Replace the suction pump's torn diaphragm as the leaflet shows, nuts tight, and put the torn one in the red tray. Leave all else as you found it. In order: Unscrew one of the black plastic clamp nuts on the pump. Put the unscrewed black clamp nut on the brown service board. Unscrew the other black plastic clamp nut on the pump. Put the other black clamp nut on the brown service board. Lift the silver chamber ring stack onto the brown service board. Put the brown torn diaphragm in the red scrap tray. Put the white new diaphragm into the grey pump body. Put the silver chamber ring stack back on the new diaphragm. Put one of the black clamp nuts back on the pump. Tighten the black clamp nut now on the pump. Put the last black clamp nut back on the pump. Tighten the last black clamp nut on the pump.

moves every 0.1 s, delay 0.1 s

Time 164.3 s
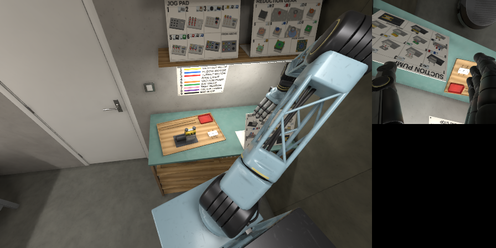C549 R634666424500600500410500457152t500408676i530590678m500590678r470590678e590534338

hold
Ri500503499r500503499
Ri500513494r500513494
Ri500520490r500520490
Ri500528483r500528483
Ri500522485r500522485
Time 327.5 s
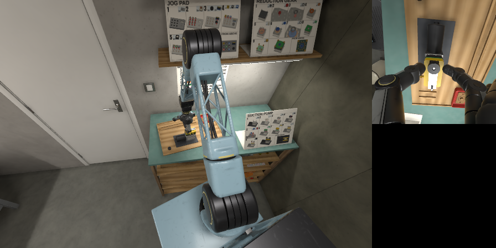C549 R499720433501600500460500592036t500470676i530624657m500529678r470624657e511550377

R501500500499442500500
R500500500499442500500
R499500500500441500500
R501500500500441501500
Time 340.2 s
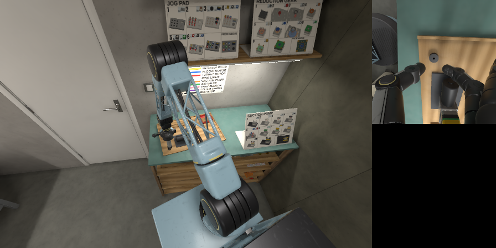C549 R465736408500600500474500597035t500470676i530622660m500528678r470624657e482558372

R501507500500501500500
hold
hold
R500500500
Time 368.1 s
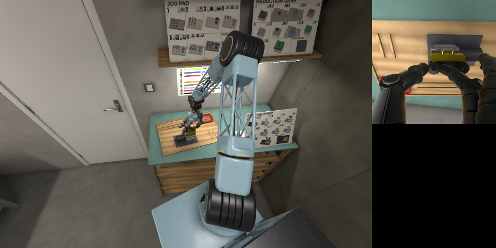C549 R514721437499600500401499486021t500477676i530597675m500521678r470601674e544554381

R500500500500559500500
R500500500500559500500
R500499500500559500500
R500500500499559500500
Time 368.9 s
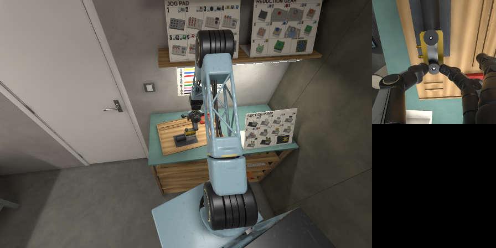C549 R514721437499600500495500600021t500477676i530594676m500521678r470603674e519551379

R500500499500559500500
R500500500500559500500e473503496
R500500500500559500500
R500500499500559500500
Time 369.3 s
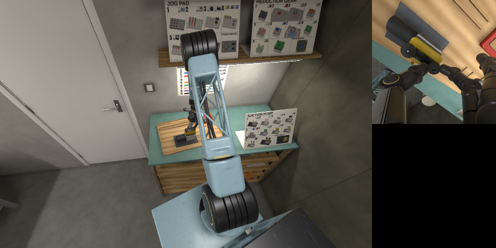C549 R514721437500600500563500577021t500477676i530594676m500521678r470603674e507552378

R500500499500559499500
R500500499500558499500
R500500500500557500500
R500500500500556500500
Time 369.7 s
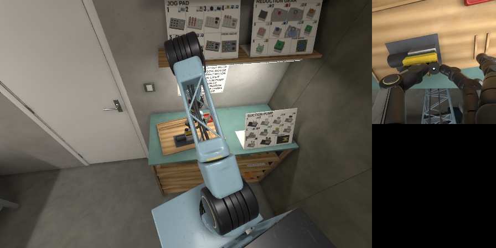C549 R514721437500600500600500505021t500477676i530594676m500521678r470603674e495555376

R500500500500555500500
R500500500500554499500
R500500500500553500500
R500500500500552500500
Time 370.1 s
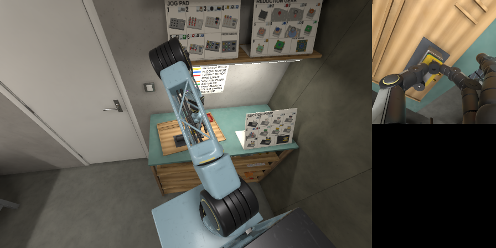C549 R515721437500600500567500426021t500477676i530594676m500520678r470603674e483559374

R500500500500550500500
R500500500500549499500
R500500500500539499500
R500500500500521500500
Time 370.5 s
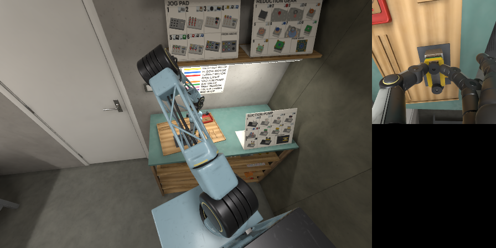C549 R514721437499600500511500401021t500477676i530594676m500521678r470603674e473565372

hold
hold
hold
R500499500t500505498m500492497r500503498
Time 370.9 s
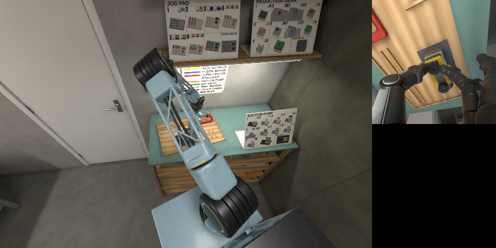C549 R514721437500600500484500401021t500477676i530594676m500521678r470603674e470566372

R500499500500498500500t500501500m500499500r500501500
R500499500500497500500t500499500m500501500
R500499500500493500500
R500500500500479500500t500499500m500500499
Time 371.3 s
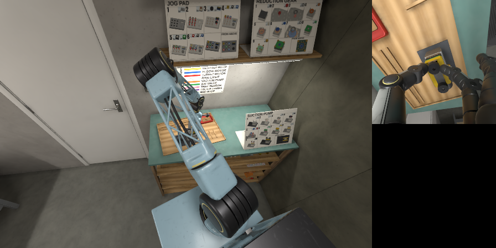C549 R514721437500600500485500401023t500476676i530594676m500522678r470602674e471566372

R500500500500462500500t500499500i500502499m500501500
R501500500500452500500t500495500i500507497m500505500r500505497
R501499500500449500500t500493500i500515492m500506500r500513491
R500499500500448500500t500495499i500521488r500511492
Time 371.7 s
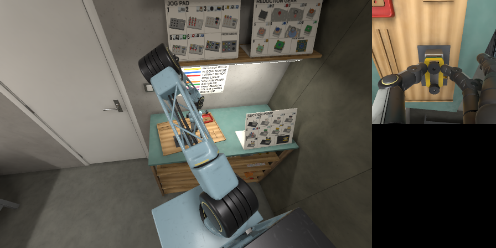C549 R515721437500600500522500402027t500474676i530595675m500524678r470603673e477563373

R500500499500447500500t500498500i500519488m500502500r500513489
R500500500500446500500i500515490r500511491
R500500500500445500500t500501500i500509493m500499500r500511491
R500499500500444501500r500506495
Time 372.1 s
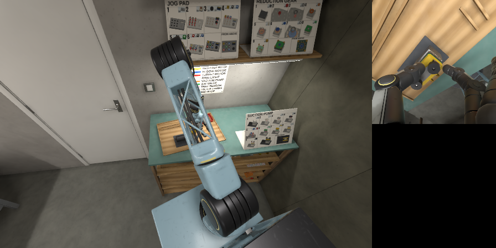C549 R515720437500600500582500442037t500469676i530617663m500529678r470613667e488557375

R500499499500443501500r500505496
R501499500500442500500i500502499r500505496
R500500500500441500500
R499500500499441500500r500505496
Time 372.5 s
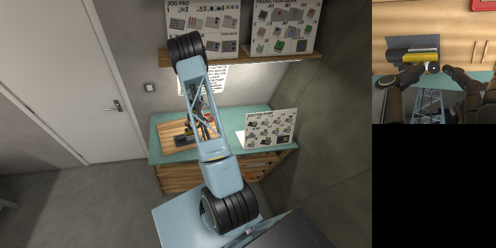C549 R514720437500600501596500528035t500469676i530624657m500528678r470620661e500553376

R500500500499441501500
R501499500500441501500
R501500500500441501500
R500500499500441500500
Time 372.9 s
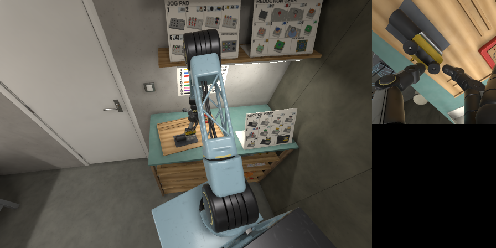C549 R514720437500600500543500590035t500469676i530624658m500528678r470624657e512551378

R500500500500441500500
R500500500500441500500
R501500500500441500500
R500500499499441500500
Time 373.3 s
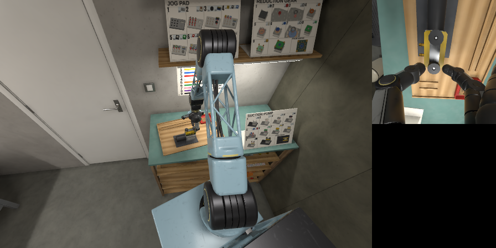C549 R515720437500600501462499592035t500469676i530624658m500528678r470625657e524551379

R500500500499441500500
R500500500500441501500
R500500500500441501500
R500500500500442500500
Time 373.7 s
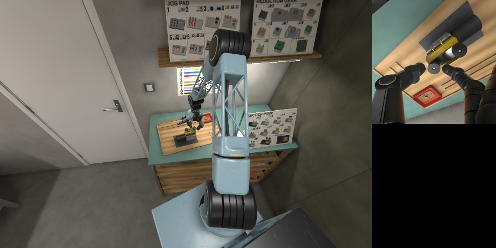C549 R514720437500600500406500533035t500470676i530624658m500528678r470625657e536553380

R500500500500443500500
R500500500500443500500
R501500500500444501500
R500500500500446501500
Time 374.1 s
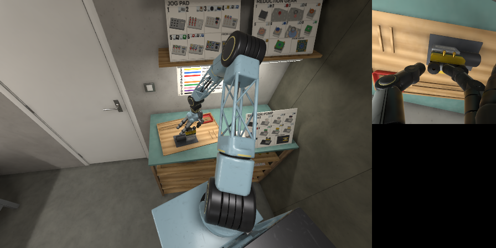C549 R515720437500600500411500454035t500470676i530624658m500528678r470625657e549556381

R500500500500462500500
R499499500500482500500
hold
hold
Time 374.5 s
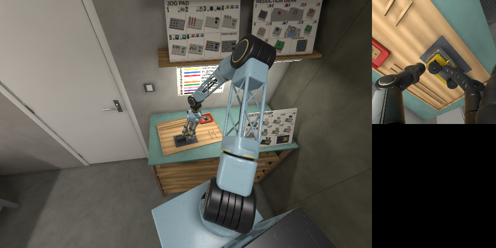C549 R514720437500600500449500414035t500470676i530624658m500528678r470625657e557559381

hold
R500501500500501500500t500502500m500497500
R500501500500502500500t500505500m500494500
hold
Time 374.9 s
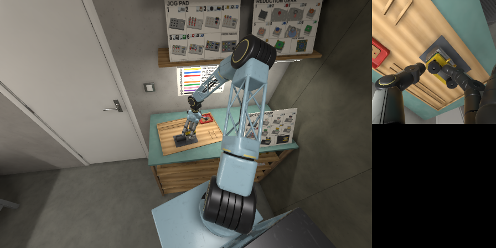C549 R514720437500600500448500414035t500470676i530624658m500528678r470625657e557559381

R500500500500502500500t500505500m500494500
R500499500500502500500t500505500m500499500
R500499500500503500500t500502500
R500500500500505500500t500503499m500493498r500498501
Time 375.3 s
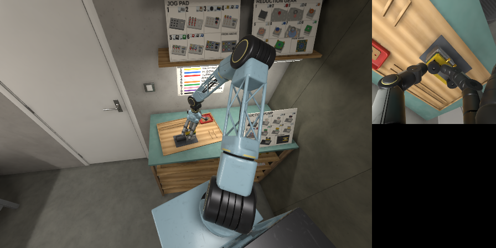C549 R514720437500600500446500416026t500474676i530624658m500523679r470625657e557559381

R500500499500510500500t500507497i500497503m500485495r500494505
R500500499500526500500t500510496i500492506m500481493r500493506
R500500500500542500500i500490508r500492506
R500499500500553499500t500511497i500492506r500492506
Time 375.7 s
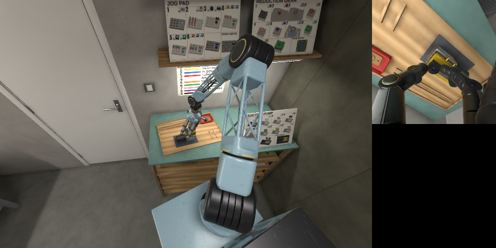C549 R514720437499600500432500427023t500475676i530620661m500521678r470620661e554558381

R501499500500555499500i500492506r500492506
R500499500500557500500i500492505r500492505
R501499500500558500500t500511496i500492505r500492505
R501499500500559500500i500493504r500492505
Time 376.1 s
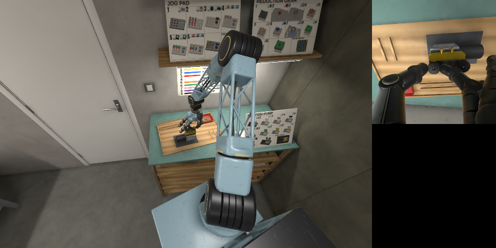C549 R515720437500600500401500484023t500476676i530611668m500522678r470612667e543554381

R500499499500558500500i500493504r500492505
R500499499500558500500i500494503r500492505
R500499500500558499500i500495503r500494503
R500499500499559499500
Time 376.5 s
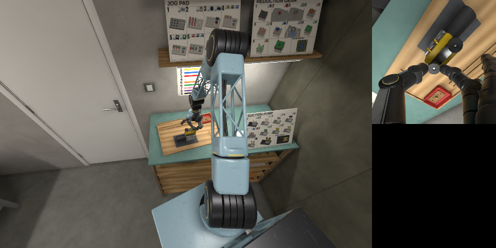C549 R515720437499600501421499561023t500476676i530602673m500522678r470602673e531552380

R500499500500559500500i500496501
R500500499500559500500i500499500r500498501
R500499499500558500500i500499500r500497501
R500500500500558499500i500498501
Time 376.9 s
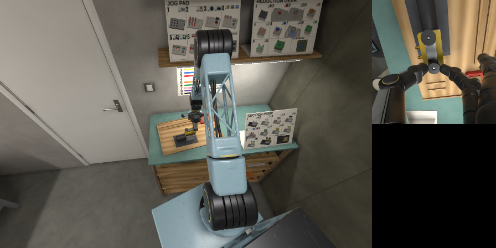C549 R515720437499600500492500600023t500476676i530597676m500522678r470597675e518551379

R500500500500558499500
R500499500500559500500
R500499500500559500500
R500500500500559500500
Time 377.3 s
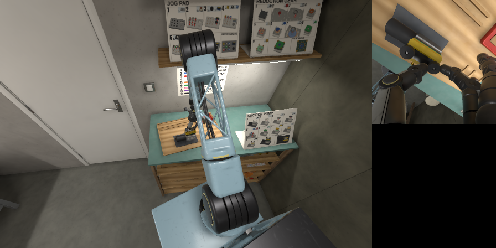C549 R515721437500600500568500573023t500476676i530595676m500522678r470594676e506552378

R500500500500558499500e470507496
R500499500500557499500
R500499500500556499500
R500500500500556500500
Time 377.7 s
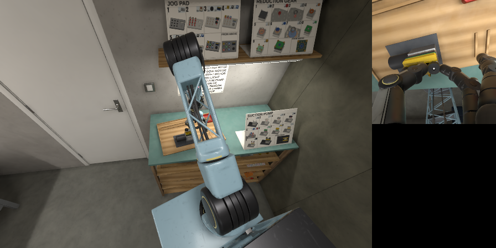C549 R515721437500600500599500490023t500476676i530595676m500521678r470594676e494555376

R500500500500555500500
R500500500500553500500
R500500500500552499500
R500499500500551499500
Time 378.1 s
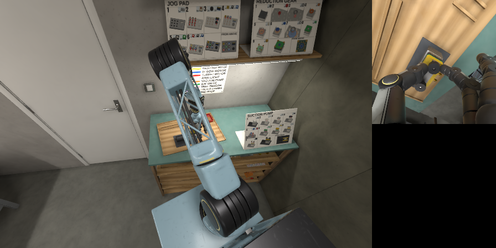C549 R514721437499600500571500429023t500476676i530595676m500522678r470594676e483560374

R500499500500550499500
R501500500500549500500
R500500500500535500500
R500500500500517500500
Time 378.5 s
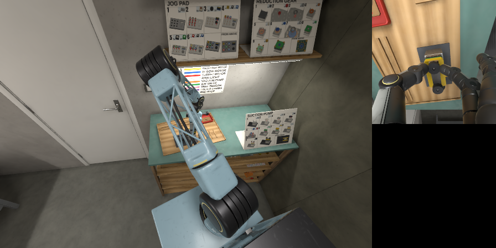C549 R514721437500600500499500400021t500477675i530595676m500521678r470594676e472565372

hold
hold
R500500500500499500500t500508497m500485495
R500500500500499500500t500504499m500493498
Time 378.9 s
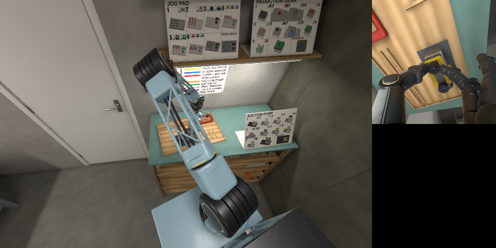C549 R514721437500600500484500401021t500477675i530595676m500521678r470594676e470567372

R500500500500498500500t500499500m500500501
R500500500500494500500m500501500
R500500500500481500500t500499500
R500500500500467500500t500499500m500501499
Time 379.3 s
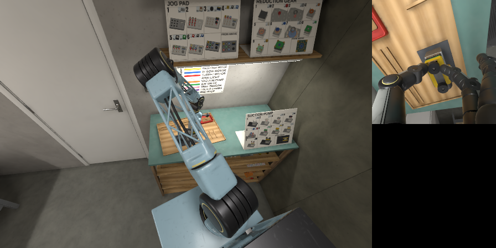C549 R514721437500600500488500401024t500475675i530595676m500522679r470594676e471566372

R501501500500459500500t500498500m500502500
R501502500500457500500t500495500i500505497m500505500r500506497
R500502500500457500500t500494500i500517491m500505500r500516491
R499501499500460500500i500520489r500520489
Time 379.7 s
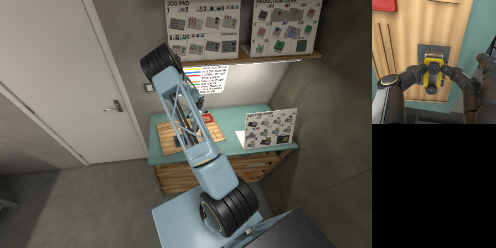C549 R515721437500600500539500408029t500473676i530596676m500525678r470595676e478562374

R500501499500474500500t500499500i500519488m500501499r500520488
Ri500512491r500515489
Rr500510492
Ri500505496
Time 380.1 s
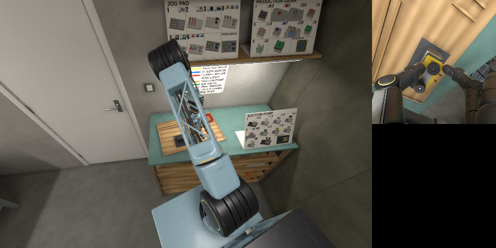C549 R514722437500600500571500429035t500469676i530618663m500528678r470618662e484560375

Ri500505496r500503497
Rt500503500i500504496m500498500r500501499
R500500500500501500500t500504500m500496500
Rt500504500
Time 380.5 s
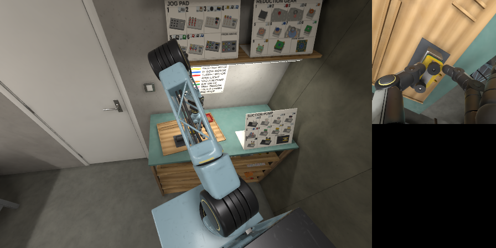C549 R514722437500600500570500429034t500470676i530622659m500528677r470622659e484560375

R500499500500502500500t500504501m500496501
Rt500504501m500496501
R500500500500502500500t500504500m500496500
R500500500500504500500t500501500m500495500
